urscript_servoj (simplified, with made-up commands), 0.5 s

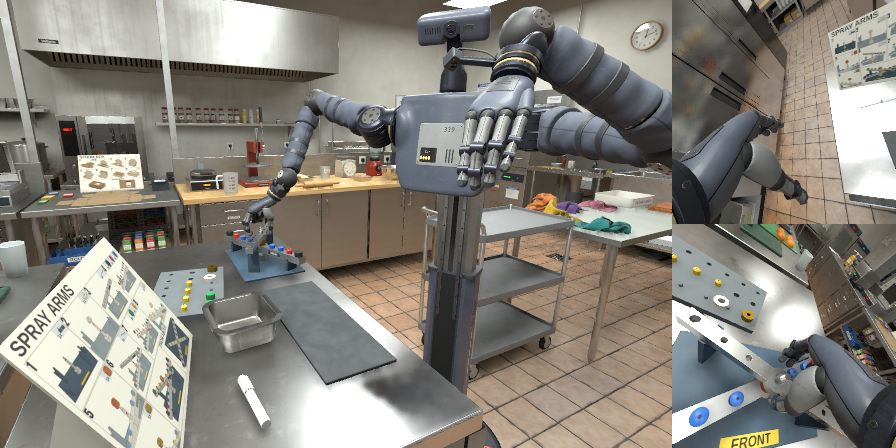R joints 40 114 -99 116 5 -30 124, 239 -609 1017, 2 1 -100, 64 -76 0, 51, tips 15 13 124, 24 80 126, 6 80 125, -10 40 64, -21 38 57. L joints 81 49 -53 107 63 -97 47, 564 237 1328, 0 0 -100, -100 0 0, 96, tips 15 12 123, 21 -106 124, 4 -106 125, -13 -107 122, -28 -104 102. Torso joints 890. Base. Camera 1100 383 1392, -77 -58 -26, -60 80 1
right: servoj([0.6988, 1.9861, -1.7309, 2.0288, 0.0927, -0.5221, 2.1581])
right: rq_move(118)
right: set_thumb([0.015, 0.013, 0.124])
right: set_index([0.024, 0.080, 0.126])
right: set_middle([0.006, 0.080, 0.125])
right: set_ring([-0.010, 0.040, 0.064])
right: set_little([-0.021, 0.038, 0.057])
left: servoj([1.4111, 0.8627, -0.9284, 1.8731, 1.0958, -1.6888, 0.8164])
left: rq_move(0)
left: set_thumb([0.015, 0.012, 0.123])
left: set_index([0.021, -0.106, 0.124])
left: set_middle([0.004, -0.106, 0.125])
left: set_ring([-0.013, -0.107, 0.122])
left: set_little([-0.028, -0.104, 0.102])
set_torso([0.890])
set_base([0.000, 0.000, 0.0000])

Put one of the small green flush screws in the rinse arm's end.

right: servoj([0.4768, 2.0153, -1.3402, 2.0903, 0.4120, -0.5266, 1.8780])
right: rq_move(119)
right: set_index([0.024, 0.079, 0.126])
right: set_ring([-0.010, 0.040, 0.065])
right: set_little([-0.021, 0.039, 0.059])
left: servoj([1.4129, 0.8567, -0.9311, 1.8684, 1.0929, -1.6900, 0.8167])
set_base([0.000, 0.000, 0.0001])
